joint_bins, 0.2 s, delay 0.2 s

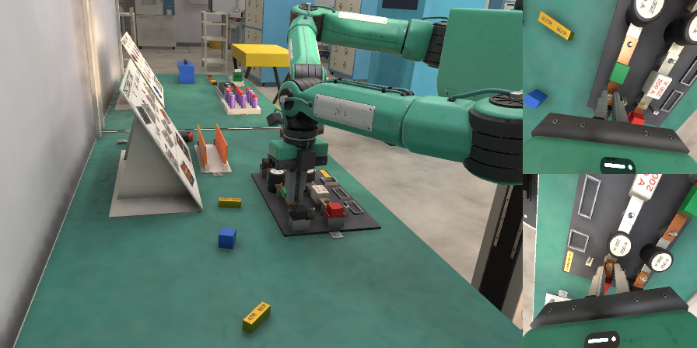R joints 97 31 -109 108 -89 74 135, 530 -99 853, 0 0 -100, 85 52 0, 18. L joints 82 28 -89 94 82 -87 166, 601 90 853, 1 0 -100, -99 -16 -1, 9. Torso joints 571. Base. Camera 863 861 1229, -22 -90 -38, -97 22 4

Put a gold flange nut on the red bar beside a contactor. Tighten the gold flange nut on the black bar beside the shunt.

128 127 128 128 128 128 65 42 130 128 125 128 130 130 40 0 128 128 128 128
